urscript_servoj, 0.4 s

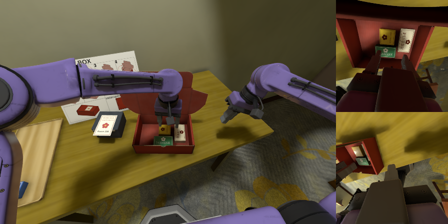R joints 155 80 33 119 -34 -95 71, 422 -294 145, 5 34 -94, -16 -93 -35, 0. L joints 128 -1 59 86 -24 -79 73, 457 -70 122, 1 -1 -100, -28 -96 1, 59. Torso joints 634. Base. Camera 128 -13 568, 66 -11 -75, -16 -99 0
servoj([2.7104, 1.3974, 0.5822, 2.0802, -0.6019, -1.6552, 1.2462]) # right
rq_move(255) # right
servoj([2.2332, -0.0125, 1.0221, 1.4966, -0.4165, -1.3855, 1.2752]) # left
rq_move(94) # left
set_torso([0.634])
set_base([0.000, 0.000, 0.0000])

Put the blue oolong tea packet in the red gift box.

servoj([2.7100, 1.3966, 0.5819, 2.0810, -0.6032, -1.6542, 1.2467]) # right
rq_move(254) # right
servoj([2.2886, 0.3750, 0.9782, 1.8445, -0.5666, -1.3857, 1.0057]) # left
rq_move(86) # left
set_base([0.000, 0.000, -0.0001])
